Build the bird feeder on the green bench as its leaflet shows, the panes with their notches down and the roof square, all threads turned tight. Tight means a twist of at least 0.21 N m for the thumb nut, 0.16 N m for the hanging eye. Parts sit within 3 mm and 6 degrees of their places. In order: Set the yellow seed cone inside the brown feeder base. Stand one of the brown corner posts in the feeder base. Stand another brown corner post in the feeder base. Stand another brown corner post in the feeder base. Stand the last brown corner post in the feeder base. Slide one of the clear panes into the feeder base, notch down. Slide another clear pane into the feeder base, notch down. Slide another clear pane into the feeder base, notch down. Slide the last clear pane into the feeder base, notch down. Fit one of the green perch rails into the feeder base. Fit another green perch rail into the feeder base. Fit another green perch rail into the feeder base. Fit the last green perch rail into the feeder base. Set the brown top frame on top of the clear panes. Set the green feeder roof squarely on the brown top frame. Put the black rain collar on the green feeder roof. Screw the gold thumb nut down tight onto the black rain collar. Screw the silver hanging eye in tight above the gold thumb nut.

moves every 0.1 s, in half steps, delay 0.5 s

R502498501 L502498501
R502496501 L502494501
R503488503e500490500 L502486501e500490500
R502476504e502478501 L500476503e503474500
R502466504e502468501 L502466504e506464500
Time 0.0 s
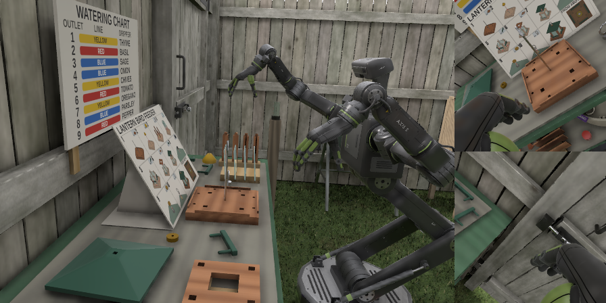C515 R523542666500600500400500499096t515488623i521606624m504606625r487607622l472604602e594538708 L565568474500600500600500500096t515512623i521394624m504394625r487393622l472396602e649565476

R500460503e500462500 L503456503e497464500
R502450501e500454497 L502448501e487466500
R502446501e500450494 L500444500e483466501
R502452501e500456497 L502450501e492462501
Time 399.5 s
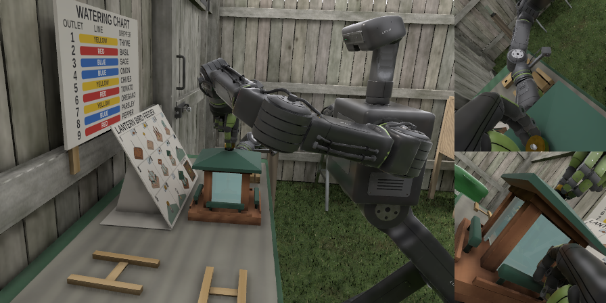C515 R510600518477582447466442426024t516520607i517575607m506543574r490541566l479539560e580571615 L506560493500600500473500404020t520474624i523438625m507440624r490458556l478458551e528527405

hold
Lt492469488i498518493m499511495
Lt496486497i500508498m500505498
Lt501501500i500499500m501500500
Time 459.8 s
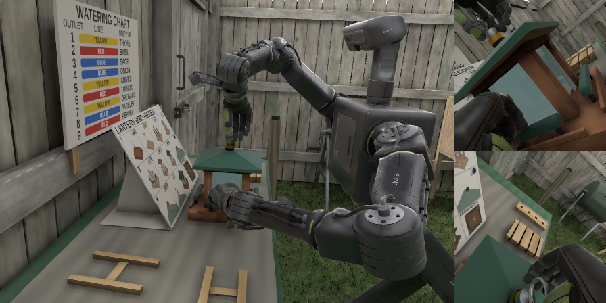C515 R507555492501600501514499599038t515520624i521573625m504573625r487573622l472576609e540497530 L506600467485582556522557421025t516481607i516425608m506457574r490460566l479461560e563562365

R501496498499400502500
R501498498500400500500
R500498500500400500500
R500498503499400502500
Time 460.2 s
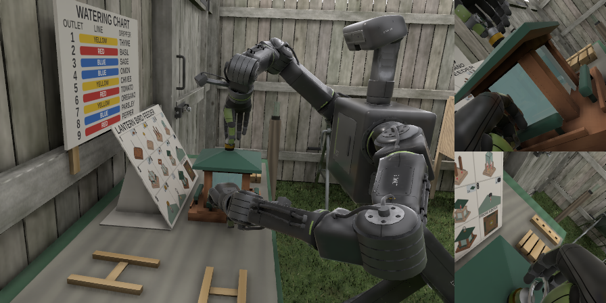C515 R507555492501600502485498599038t515521624i521573625m504573625r487573622l472576609e539498535 L506600467485582556522558421025t516481607i516425608m506457574r490460566l479461560e563562365

R502498501499402502500
R502498501499402502500
R500498503499400502500e501552592
R500500503499402502500
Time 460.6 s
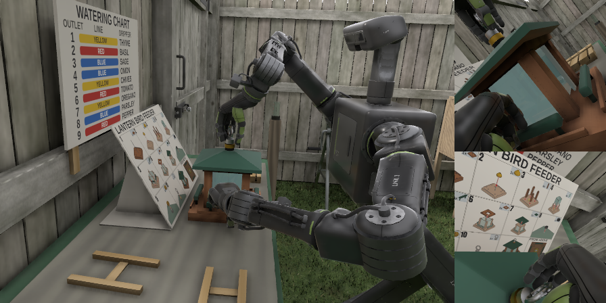C515 R507555492500600502416499554038t515521624i521573625m504573625r487573622l472576609e543493554 L506600467485582556522558421025t516481607i516425608m506457574r490460566l479461560e563562365

R500500503500402500500
R499500504500402500500
R497500503500406500500e478584529
R497500503500406500500
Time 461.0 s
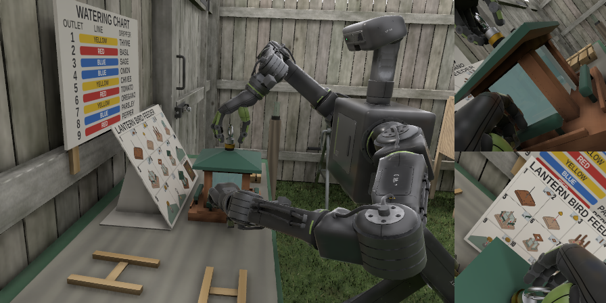C515 R507555491499600501402499482038t515521624i521573625m504573625r487573622l472576609e543502574 L506600467485582556522557421025t516481607i516425607m506457574r490460566l479461560e564562365

R497502503500404500500
R499500502500404500500
R499502502500402500500i500499500m500499500r500498500l500498500
R499502502500400500500t500504500i500495500m500496500r500494500l500494500
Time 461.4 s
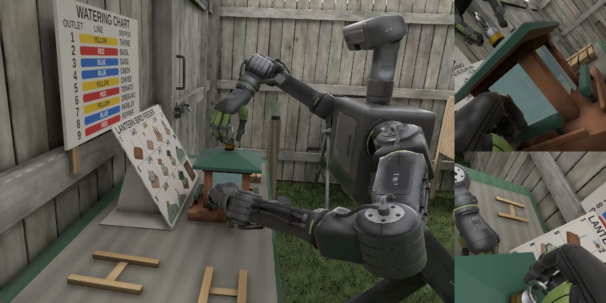C515 R507555492498600501439499420038t515521624i521573625m504573625r487573622l472576609e540518585 L506600467485582555522557421025t516481607i516425607m506457574r490460566l479461560e564562365

R499502502502400501500m500496500e463516422
R500500500502412501500t500504500i500495500m500496500r500494500l500494500
R500500500500430500500t499504500i500495500m500496500r500494500l500495500
R502502501500454500500i500495500m500496500r500494500l500495500
